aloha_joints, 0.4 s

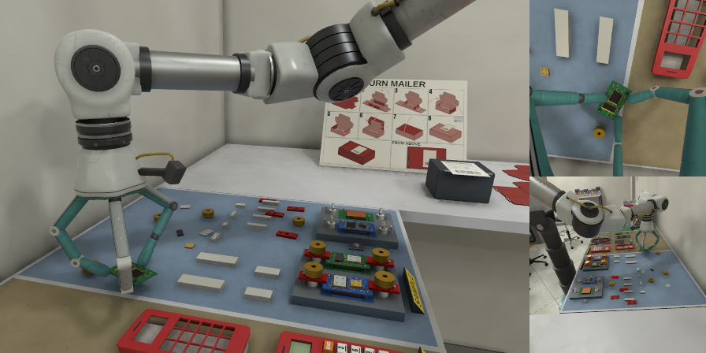R joints 52 18 -56 67 -131 93 149, 582 -50 3, -1 -1 -100, 37 93 -1, 40, tips 0 -28 168, 21 13 167, -23 14 167. Torso joints 493. Base. Camera 308 315 298, 21 -93 -30, -97 -22 2
[0.904, 0.311, -0.974, 1.177, -2.291, 1.621, 2.602, 0.23, 0.000, -0.028, 0.168, 0.021, 0.013, 0.167, -0.023, 0.014, 0.167, 0.493, 0.000, 0.000, 0.000]

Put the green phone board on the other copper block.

[0.904, 0.374, -0.965, 1.295, -2.256, 1.679, 2.622, 0.21, 0.000, -0.024, 0.166, 0.022, 0.010, 0.167, -0.023, 0.012, 0.167, 0.493, 0.000, 0.000, 0.000]
